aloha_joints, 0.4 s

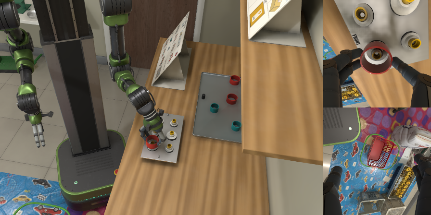R joints 0 -46 126 0 -100 0, 173 -220 784, 34 0 -94, 94 0 34, 126, tips 0 -75 146, 12 74 147, -12 74 147. L joints 2 -8 122 -22 -81 -147, 444 279 909, 0 0 -100, 78 62 0, 50, tips 0 33 145, 12 -33 147, -12 -34 147. Torso joints 658. Base. Camera 1271 18 2012, -66 23 -72, 31 95 3
[0.044, -0.133, 2.128, -0.390, -1.417, -2.567, 0.39, 0.000, 0.033, 0.145, 0.012, -0.033, 0.147, -0.012, -0.034, 0.147, 0.000, -0.798, 2.198, 0.000, -1.753, 0.000, 1.00, 0.000, -0.075, 0.146, 0.012, 0.074, 0.147, -0.012, 0.074, 0.147, 0.658, 0.000, 0.000, 0.000]

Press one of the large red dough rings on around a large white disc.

[0.046, -0.149, 2.088, -0.394, -1.363, -2.547, 0.28, 0.000, 0.015, 0.140, 0.012, -0.019, 0.144, -0.012, -0.018, 0.143, 0.000, -0.798, 2.198, 0.000, -1.753, 0.000, 1.00, 0.000, -0.075, 0.146, 0.012, 0.074, 0.147, -0.012, 0.074, 0.147, 0.658, 0.000, 0.000, 0.000]
